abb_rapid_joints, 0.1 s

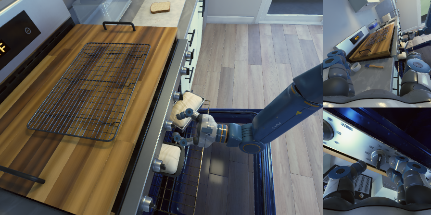R joints 86 54 19 113 102 72 55, 383 -487 310, 100 1 0, 0 91 -42, 41, tips 0 -33 116, 15 32 117, -15 32 117. L joints 10 12 -10 133 79 72 -85, 397 100 577, 35 -93 -7, -86 -29 -41, 115, tips 0 72 116, 15 -71 117, -15 -71 117. Torso joints 192. Camera 311 -215 827, 25 -53 -81, -96 -26 -12
T_ROB_R: MoveAbsJ [85.6,54.3,18.6,113.0,101.6,72.2,55.4], vmax, fine, tool0;
T_ROB_R: g_MoveTo 41.5;
T_ROB_R: Set_thumb [0.0,-32.5,116.0];
T_ROB_R: Set_index [15.3,31.6,117.4];
T_ROB_R: Set_middle [-15.3,31.5,117.4];
T_ROB_L: MoveAbsJ [10.4,11.7,-10.0,133.2,79.4,72.0,-84.5], vmax, fine, tool0;
T_ROB_L: g_MoveTo 114.6;
T_ROB_L: Set_thumb [0.0,72.0,115.6];
T_ROB_L: Set_index [15.2,-70.7,117.3];
T_ROB_L: Set_middle [-15.2,-70.7,117.3];
Set_torso [191.6];

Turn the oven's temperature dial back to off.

T_ROB_R: MoveAbsJ [83.9,54.8,19.5,111.6,103.3,70.8,55.7], vmax, fine, tool0;
T_ROB_R: g_MoveTo 20.3;
T_ROB_R: Set_thumb [0.0,-20.5,116.0];
T_ROB_R: Set_index [15.3,19.5,117.4];
T_ROB_R: Set_middle [-15.3,19.5,117.4];
